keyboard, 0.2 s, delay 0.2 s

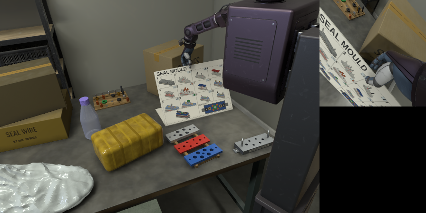R 126 484 1207, 19 91 -36, -44 41 80, 28, tips 13 21 103, 18 59 105, 4 64 105, -10 63 102, -23 65 92. Base. Camera 741, -4 52 85, 100 7 0

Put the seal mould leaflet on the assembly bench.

> f1 s1 z2
